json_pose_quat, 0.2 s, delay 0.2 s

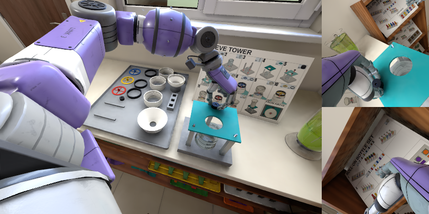R 263 -315 94, 98 21 0, 21 -98 0, 96, tips 15 -12 123, 21 106 124, 4 106 125, -13 107 122. L 519 185 166, 0 0 -100, -30 96 1, 19, tips 16 -29 125, 24 -64 125, 6 -64 125, -10 -42 56. Base. Head 50 46. Camera 148 61 499, 45 53 -72, 76 -65 0
{"right": {"position": [0.263, -0.315, 0.094], "rotation": [0.074, -0.704, -0.074, -0.703], "gripper": 0.096, "thumb": [0.015, -0.012, 0.123], "index": [0.021, 0.106, 0.124], "middle": [0.004, 0.106, 0.125], "ring": [-0.013, 0.107, 0.122]}, "left": {"position": [0.519, 0.185, 0.166], "rotation": [0.002, 0.150, -0.989, -0.003], "gripper": 0.019, "thumb": [0.016, -0.029, 0.125], "index": [0.024, -0.064, 0.125], "middle": [0.006, -0.064, 0.125], "ring": [-0.010, -0.042, 0.056]}, "base": [0.000, 0.000, 0.000], "head": [0.869, 0.809]}

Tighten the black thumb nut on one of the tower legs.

{"right": {"position": [0.264, -0.315, 0.094]}, "left": {"position": [0.519, 0.184, 0.166], "rotation": [0.000, -0.284, -0.959, 0.000], "gripper": 0.005, "thumb": [0.014, -0.040, 0.122], "index": [0.023, -0.059, 0.124], "middle": [0.006, -0.058, 0.123], "ring": [-0.010, -0.043, 0.055]}}
